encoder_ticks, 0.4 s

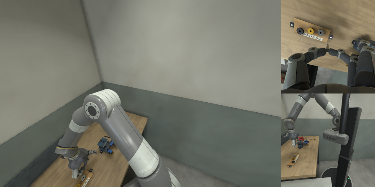R joints -20 40 27 111 -40 43 89, 437 340 137, 0 0 -100, 83 -56 0, 6, tips 0 -18 158, 30 97 176, 0 11 161, -30 95 176. Torso joints 899. Base. Camera 18 115 937, 73 -39 -56, -47 -88 0
1820,2501,2355,3305,1591,2535,3058,6,0,-18,158,30,97,176,0,11,161,-30,95,176,899,0,0,2048

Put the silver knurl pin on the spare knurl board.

1732,2582,2314,3257,1574,2489,3138,0,0,-10,153,30,97,176,0,-4,152,-30,95,176,899,0,0,2048
